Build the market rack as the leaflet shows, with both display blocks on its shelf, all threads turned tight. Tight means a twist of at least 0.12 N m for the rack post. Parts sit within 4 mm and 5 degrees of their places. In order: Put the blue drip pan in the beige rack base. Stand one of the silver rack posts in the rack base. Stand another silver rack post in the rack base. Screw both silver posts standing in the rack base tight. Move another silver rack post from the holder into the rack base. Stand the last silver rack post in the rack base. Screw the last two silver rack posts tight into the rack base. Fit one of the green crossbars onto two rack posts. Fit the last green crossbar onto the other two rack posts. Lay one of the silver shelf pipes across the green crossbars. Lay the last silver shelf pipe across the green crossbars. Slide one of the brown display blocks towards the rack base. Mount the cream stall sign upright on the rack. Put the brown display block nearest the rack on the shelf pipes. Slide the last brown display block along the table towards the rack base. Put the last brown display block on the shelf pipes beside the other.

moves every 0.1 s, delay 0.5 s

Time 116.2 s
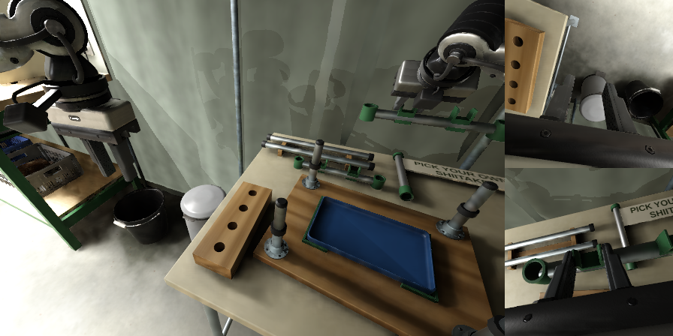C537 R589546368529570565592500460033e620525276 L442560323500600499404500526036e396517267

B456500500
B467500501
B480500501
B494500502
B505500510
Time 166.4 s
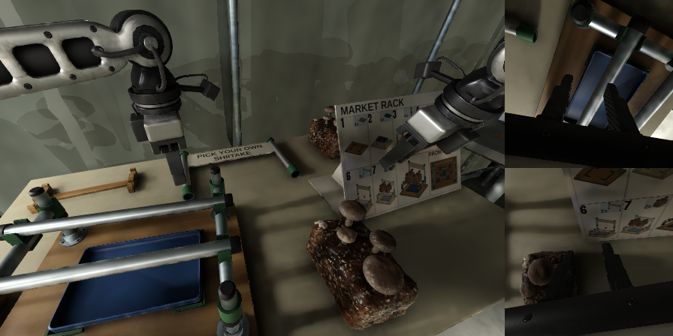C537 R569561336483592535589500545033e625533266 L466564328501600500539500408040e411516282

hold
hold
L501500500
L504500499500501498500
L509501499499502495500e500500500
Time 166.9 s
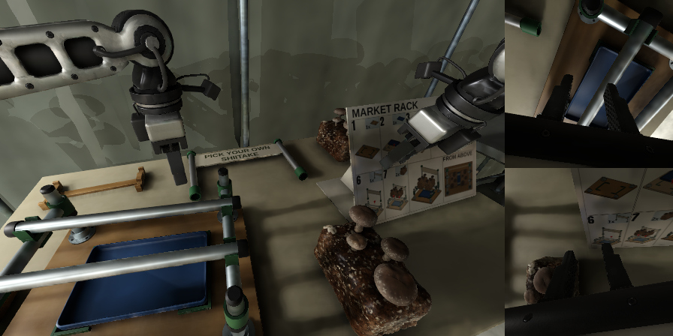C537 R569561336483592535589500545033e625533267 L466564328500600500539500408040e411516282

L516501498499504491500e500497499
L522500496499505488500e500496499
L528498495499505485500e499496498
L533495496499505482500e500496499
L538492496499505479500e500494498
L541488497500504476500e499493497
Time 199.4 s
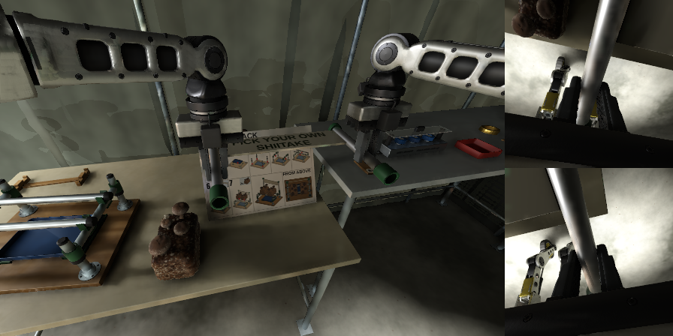C537 R565571352502599490598500520021e604521298 L482571335501600491598500520021e433508287

L499498498 B451498550
R498498499 B443497558
B439496563
B437496566
B438496565
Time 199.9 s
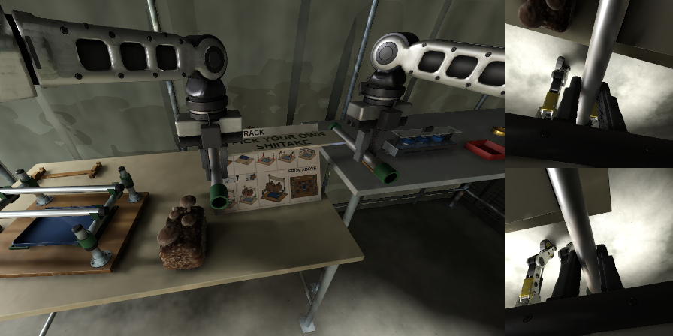C537 R565571352502599490598500520021e605521298 L481571335502600490598500520021e434508290

B442497560
B449498552
B459498543
B471499531
R501501501 B484499518
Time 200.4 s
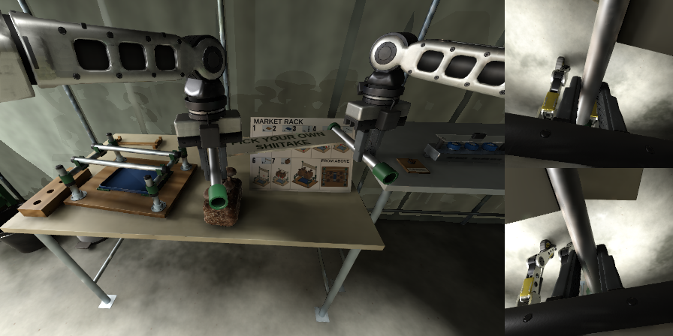C537 R565571352502599490598500520021e604521298 L481571335502600491598500520021e433508287

B497500508
R501500501 L502501502 B509500511
B519501523
R498500502 L499501501 B528501538
L497500500 B536502551
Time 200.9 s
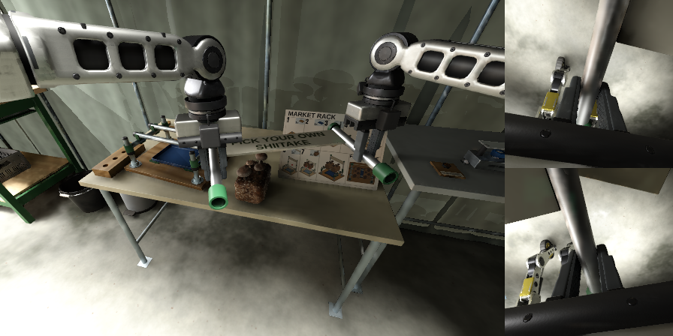C537 R565571352502600490598500520021e604521298 L481571335502600491598500520021e433508287

R497500502 B543502561
B549503568
B552503573
B554504576
R499499500501500500500 B554504576
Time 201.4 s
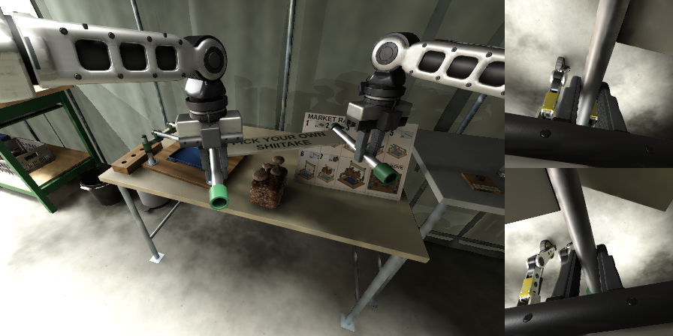C537 R565571352502599490598500520021e606521293 L481571335501600491598500520021e435508286

B552504573
B547503567
B542503558
B535502548
R501499499 B526501536
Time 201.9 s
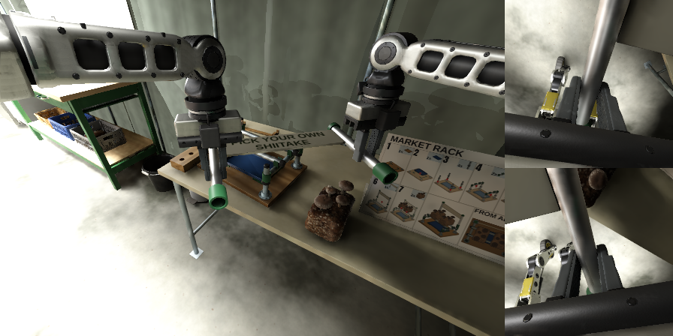C537 R565571352502599490598500520021e604521298 L481571335502600491598500521021e432508287

L502499499 B516500523
R502498497
B504500496
R501499498 B508500485
R500500501 L501500501 B515500475
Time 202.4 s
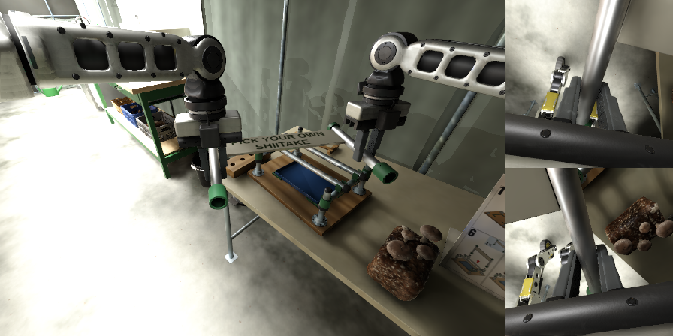C537 R565571352502599490598500520021e604521297 L481571335502600490598500521021e433508286

R500501502 B522499465
B528499455
R501500500 L502499500 B534498446
B538498439
L501500501 B542498432
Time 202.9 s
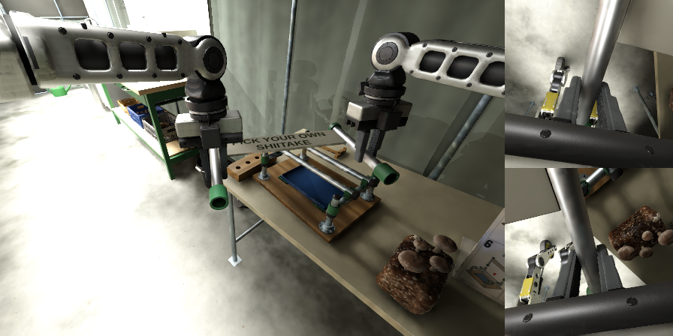C537 R565571352502600490598500520021e604521298 L482571335502600491598500520021e433508287

R500500500 B544497427
B547496423
B549496420
R501500500 B549497419
B549497419
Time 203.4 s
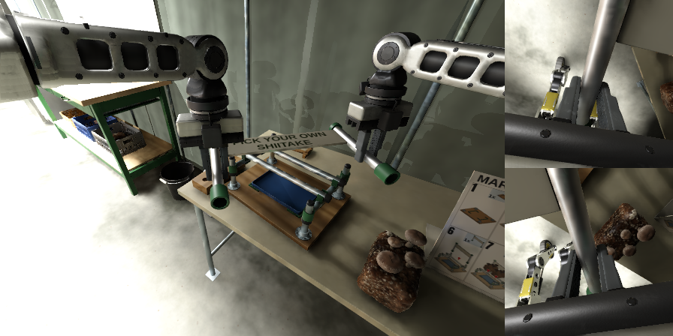C537 R566571352502600490598500520021e603521298 L482571335502600491598500520021e432508283

B548496421
R500499500500500501500 B546496424
B544497428
B540498434
B536498441
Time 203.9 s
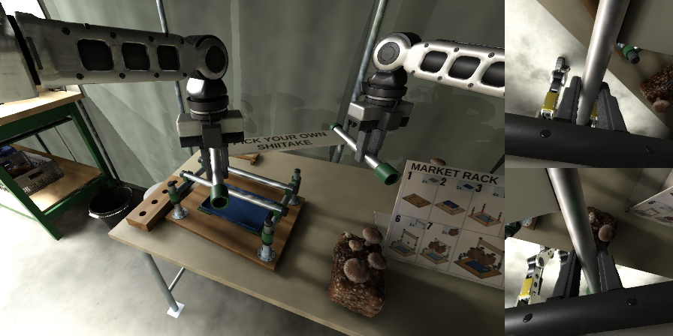C537 R566571352502600490598500520021e605521297 L482571335502600491598500520021e434508287

B531498449
B526499458
R499499500 B520500467
L499499499 B513500477
R498499499 B507500488
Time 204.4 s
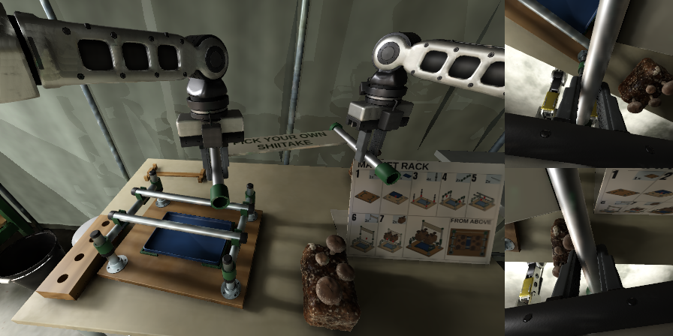C537 R566571352502599490598500520021e604521297 L482571335502600490598500520021e433508284

R498499499 L499499499
hold
R499499500
R500499500500500501500
L501500500
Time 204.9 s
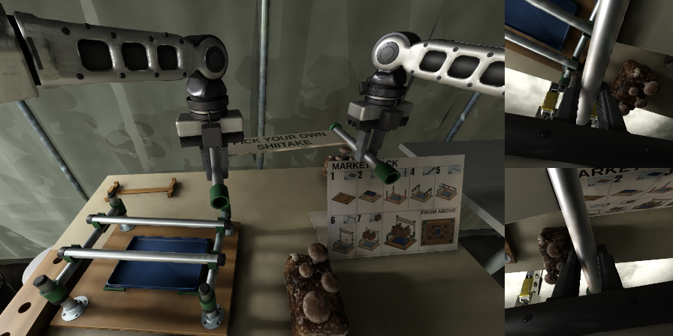C537 R565571352502599490598500520021e604521297 L482571335502600490598500520021e433508287

hold
hold
R491501500505501502500 L491501502505501501500
R482503501510502503500 L481503505511501502500
R474504501515502504500 L473505507515502502500
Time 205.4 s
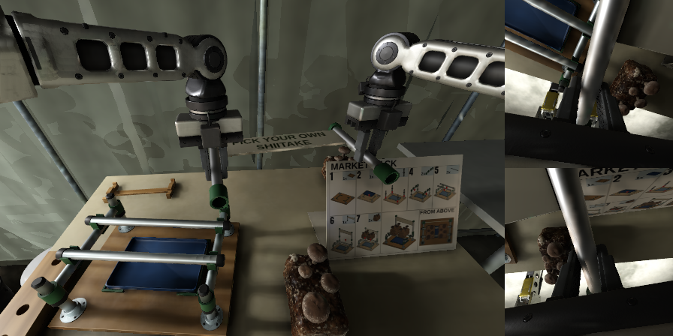C537 R565571352502599490598500520021e604521298 L482571335502600490598500520021e433508287

R471507502517503504500 L469507510517503503500
R469509504518503504500 L467509512518503503500e473490485
R469510505518503503500 L467509513518502503500
R469510505518503503500 L467509513518502503500
R469510506518503503500e494500506 L467509514518502503500
R469509506518502503500 L467509514519502503500
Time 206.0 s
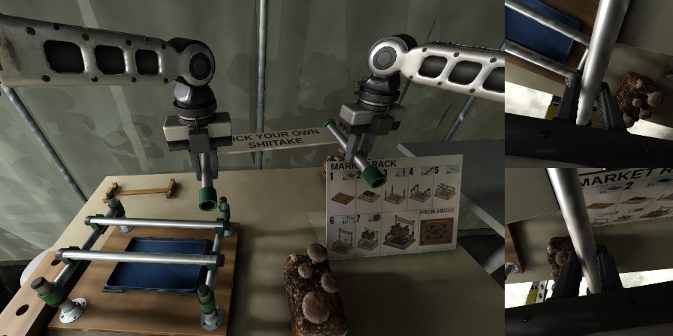C537 R555573353498599510599500517021e607522296 L471573338498599510599500517021e422505283

R470509506519502502500 L467509514519502502500e476506487
R470509506519502502500 L467509515518502503500e472516488
R469508508518503502500 L467508516518502502500e470524488
R469507508518502502500 L467507516518501502500e470527487
R469506508519502502500 L467506516519501502500
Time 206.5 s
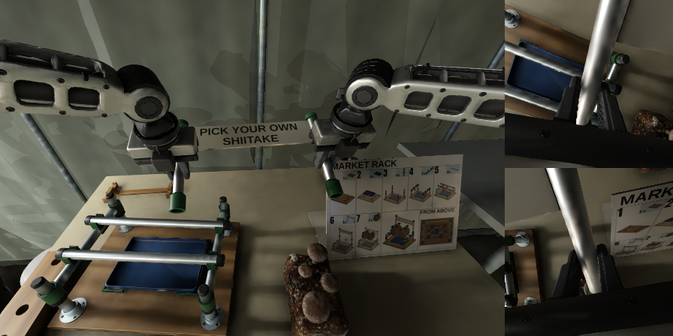C537 R539578356495591542599500511021e604523298 L454578345495590543599500512021e409502275

R469505507519503501500 L467505516519502502500
R469505507519503501500 L467505515519502502500
R469503507519503501500 L467503515519501501500
R470502507519502501500 L468502515519501501500
R469501506519502501500 L468501514519502501500
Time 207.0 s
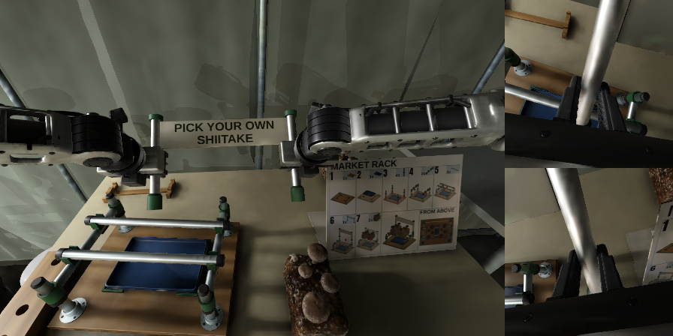C537 R522583359495571570600500506021e593526307 L437583353496571570600499507021e394514267

R469500505519503500500 L467500514519502501500
R468498505519503500500 L467498513519501501500
R468498504519502500500 L467497511519501501500
R467497502517502500500e453514501 L466497509517501500500
R465497500514502500500e453512498 L464498506513501500500
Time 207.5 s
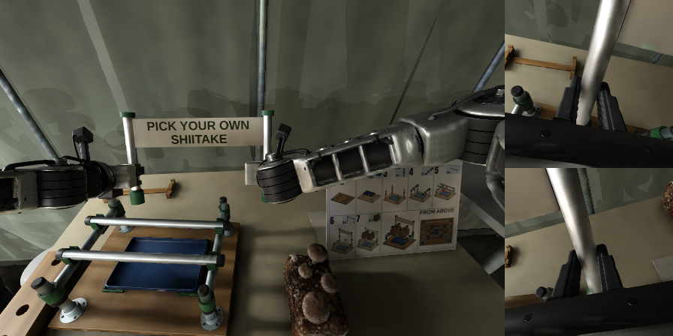C537 R507585362498547588600500502021e573534317 L422585360499546589600499502021e383531258

R467499499509501500500 L465500502508500501500
R472501498505500500500 L470502500504499501500
R484501499 L482502500
hold
hold
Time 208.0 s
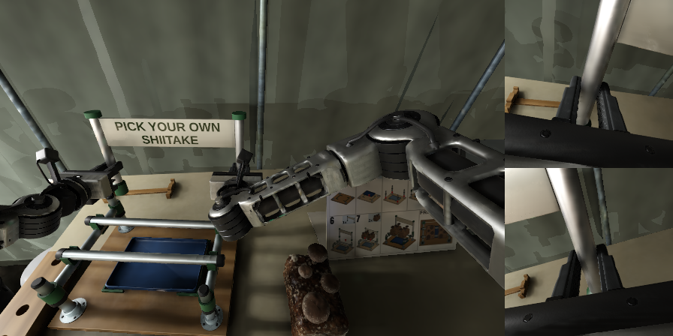C537 R489584364503517598600500496021e548543318 L404584366503516599600499497021e379550248

hold
R501501500501500500500 L499502501501499501500
R501504500502500501500 L500504501502499501500
R502507500502500501500 L500508501
R502509500 L500510502
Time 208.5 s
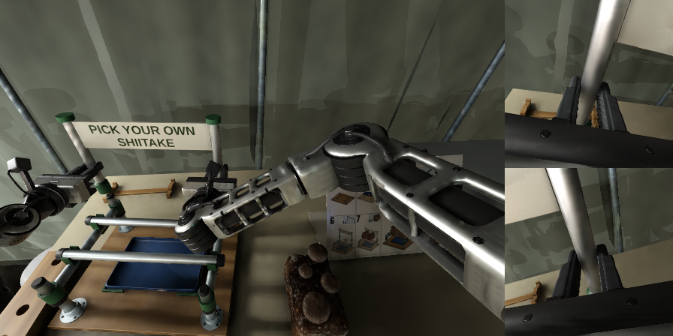C537 R479585363504511599600500496021e540545317 L394585366504510599600499496021e379553245

R501511500 L499512501501499501500
R500513500 L498513500
R500514500 L499515500
R501514500 L499515501
R501513500 L499513501
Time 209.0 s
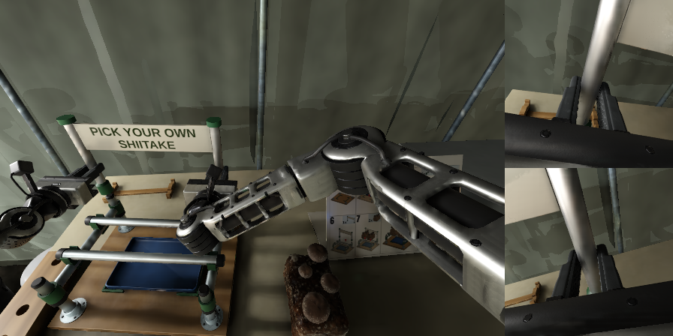C537 R479587363504509599600500495021e539548316 L394587366504509600600499496021e380556246

R501510500 L499511500
R501505500 L499507500
hold
hold
R501500500501500499527 L499502501500500500527
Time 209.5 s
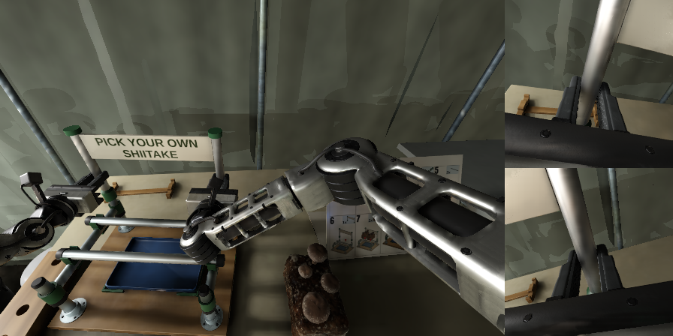C537 R479594363504509599600500495021e538552315 L394594366504508600600499496021e382560247

hold
R500501500500500500500
hold
R500500499 L500499498
R499498491 L500497490499500500500
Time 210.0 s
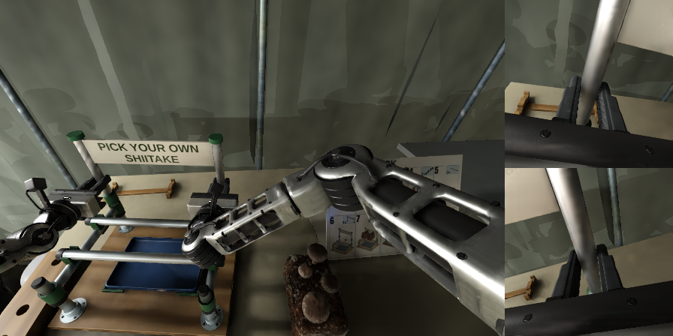C537 R479596363504509600600501496022e537553315 L394596366504508600600500496021e382561248

R500497482498501500522 L500496481498501500522
R504498476493503501500 L503494471494504497500
R511501475487506503500e508495503 L507494464489508494500
R519506477480509505500 L516493461482513491500
R525511481474512507500 L525493460476517490500
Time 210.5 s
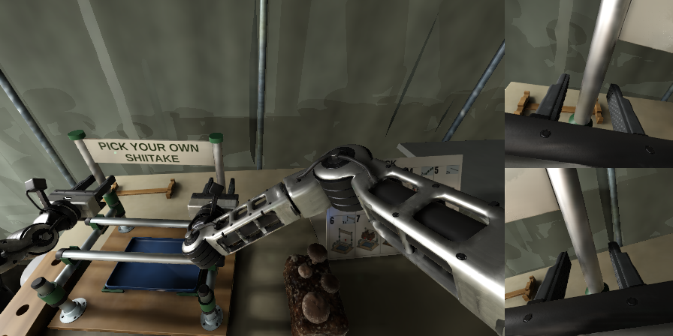C537 R479596363505508600600500495048e537554315 L394597366504508600600499496048e381560246

R530514484471514509500 L534490461472519491500
R532514484470515510500 L541490462471520493500
R533513484471515512500 L546490464471521496500
R532512482472515514500 L550490465472523499500
R532510481473516515500 L553489467474525503500
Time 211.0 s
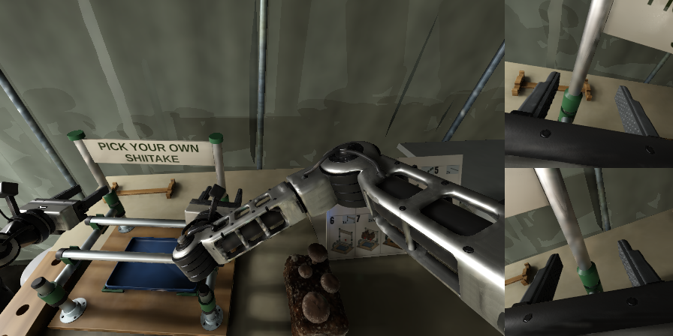C537 R485597351513532594599503485070e544553316 L398594349519527594598488484070e374549230

R532509479474516516500 L555489469477526507500
R533507477475517517500 L556489472483527510500
R534504475476518518500 L557490474488528511500
R536501474478519519500 L557491477493529512500
R538500472480520520500 L557493481499529512500
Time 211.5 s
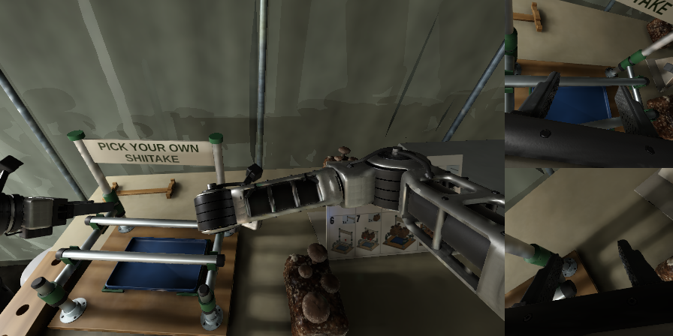C537 R502604342522578558589508456070e564557315 L421588329552564556585466461070e373540232

R540499470482521520500 L557495484504530511500e525489546
R543499470484522519500 L557497486508531510500e529489544
R545501471487523518500 L556500489511531508500e533492542
R546505472490523516500 L556503492513530506500e534496538
R544513476492523513500 L556506494512526504500e536500535
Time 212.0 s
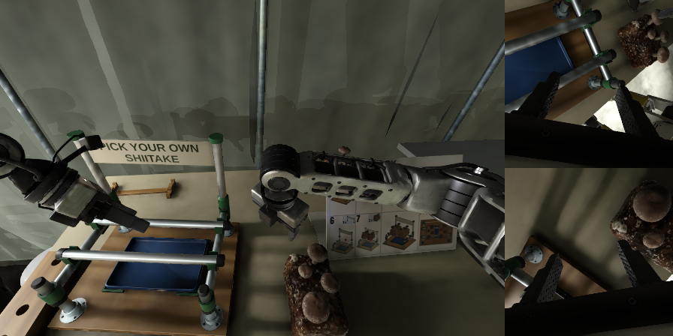C537 R520606329503599514566509426070e592559303 L451583315553584511564468430070e380536254

R540522481494522511500 L556510494510520502500e541501533
R530528487496518508500 L555518496506512500500e541505529
R519527493498514505500 L554523498503506500500
R509518497499508503500 L549531499
L543539500
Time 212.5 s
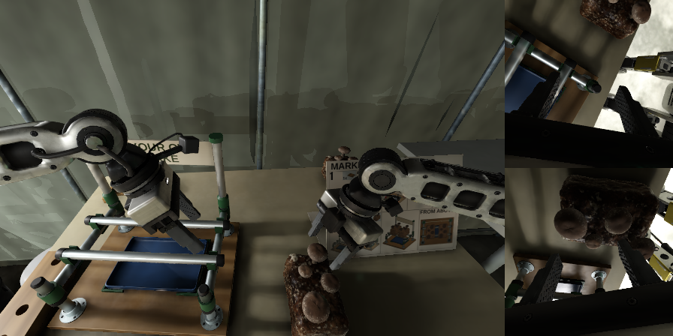C537 R543607313471596496528504404070e621545274 L481583309541591500519492402070e398533276

L533546500
L523551501
L513548501
L507539501
L502523501
